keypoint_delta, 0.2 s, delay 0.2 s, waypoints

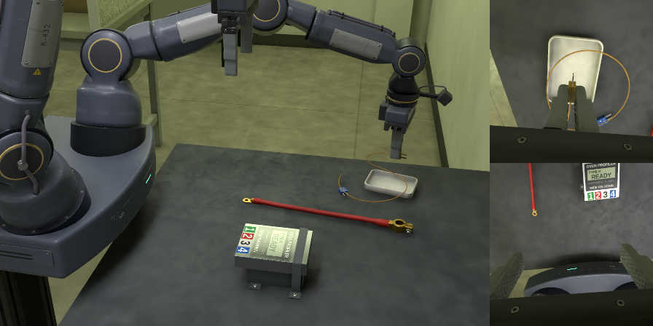R -11 361 1040, 0 100 0, -21 0 -98, 110. L 339 653 1237, 0 100 0, -40 0 -91, 7. Base. Camera 746, 0 48 88, 100 0 0

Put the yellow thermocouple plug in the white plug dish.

R500499500501501499501501499 L500530500503500506497500494 B500500500
